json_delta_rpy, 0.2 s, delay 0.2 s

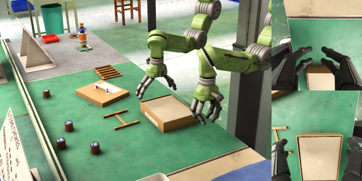R 458 -116 92, -2 -9 -100, -99 15 1, 126, tips 18 -85 140, 18 86 139, -18 89 137, -18 -89 137. L 462 205 98, 0 0 -100, 98 -18 0, 24, tips 19 20 146, 18 -20 147, -18 -20 146, -18 20 146. Base. Camera 1313 1032 779, -49 -76 -43, -83 56 -5

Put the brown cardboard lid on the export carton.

{"right": {"position": {"x": 12.7, "y": -30.4, "z": -0.1}, "rotation": {"roll": 0.5, "pitch": -0.4, "yaw": 1.6}, "thumb": {"thumb_x": 0.0, "thumb_y": 4.0, "thumb_z": 0.8}, "index": {"index_x": 0.0, "index_y": -6.8, "index_z": 0.2}, "middle": {"middle_x": 0.0, "middle_y": -5.2, "middle_z": 1.9}, "ring": {"ring_x": 0.0, "ring_y": 5.7, "ring_z": 1.9}}}
